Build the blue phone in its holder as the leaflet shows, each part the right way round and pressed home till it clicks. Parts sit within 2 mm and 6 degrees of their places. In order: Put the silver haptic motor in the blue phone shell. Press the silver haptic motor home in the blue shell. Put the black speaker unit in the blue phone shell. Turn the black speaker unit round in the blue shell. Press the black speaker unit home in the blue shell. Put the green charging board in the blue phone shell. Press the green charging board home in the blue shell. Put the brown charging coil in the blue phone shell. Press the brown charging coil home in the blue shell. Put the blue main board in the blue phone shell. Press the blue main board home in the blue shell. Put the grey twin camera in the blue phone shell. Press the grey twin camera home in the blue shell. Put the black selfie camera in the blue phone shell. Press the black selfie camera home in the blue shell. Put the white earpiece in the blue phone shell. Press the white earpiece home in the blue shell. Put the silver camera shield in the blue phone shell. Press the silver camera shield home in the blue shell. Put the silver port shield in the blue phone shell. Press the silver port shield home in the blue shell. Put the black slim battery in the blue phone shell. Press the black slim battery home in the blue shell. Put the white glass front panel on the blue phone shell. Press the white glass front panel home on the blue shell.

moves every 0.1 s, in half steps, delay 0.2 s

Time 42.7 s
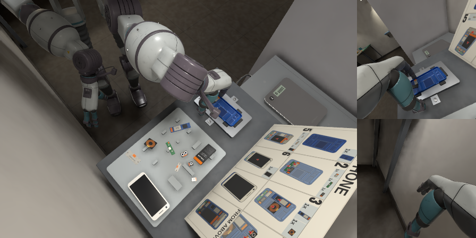C568 R419729350500600500478500402119t521486652i530630654m506630654e334643442 L537652327507600495429501429052t521492654i522393654m508446593e459639404

L500462500500506500500t502491488e489492487
L502460501500514500500t502489482e503500499
L503472502500532500500e533518531
L505486503500548500500t501493492e569532567
L507496504502560501500t501492497e602538594
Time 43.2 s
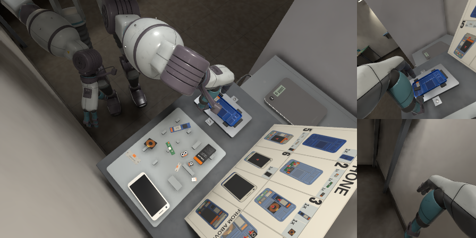C568 R419729350500600500478500402119t521486652i530630654m506630654e334643442 L537646327506600494425501434039t524478638i521391655m508446593e460640404

L505502503501566503500t500490499e614532601
L504506505501570503500t500490500e604524599
L502506504501570503500t500497500e586516591
L503504502499570502500t500501500
L503504502498568503500e559504577
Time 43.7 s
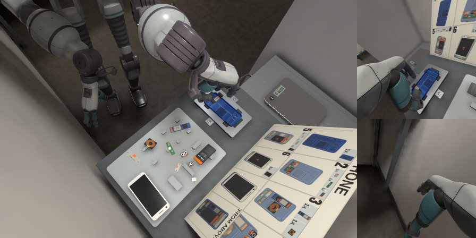C568 R419729350500600500478500402119t521486652i530630654m506630655e334643442 L538645328503600494402502482026t524465634i521391655m508446593e484646426

L505504503498568503500t500501500
L505502503499568502500t500496500
L505504503499570502500
L505504503499570502500
L505504503499568502500t500500499e575480566
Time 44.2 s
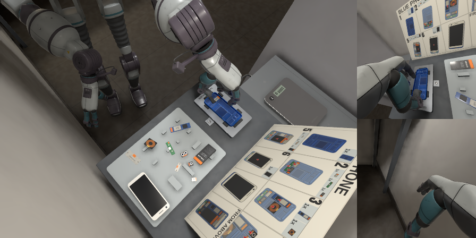C568 R419729350500600500478500402119t521486652i530630654m506630654e334643442 L539646328499600495408501540026t524465634i521391655m508446593e500646444

L505504503499568502500i500504500m500500499
L506504501498568503500t500501500i500501500m500500501
L506504501500568504500t500498500i500504500m500500501
L506504501501568503500i500506494
L503502502499570502500i501509488
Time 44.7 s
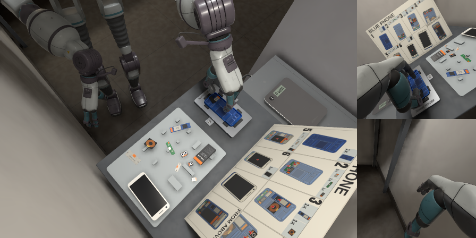C568 R419729350500600500478500402119t521486652i530630654m506630654e334643442 L540646329497600497447500585024t524464633i521393655m508446593e519639457

L503504502498570503500i502509484m500500499
L505504503498568503500i503508486
L506504501499568502500t500505500i502509492
L506502501499568502500t500506500i501509497e557458490
L504502500499568502500t500507500i501510500
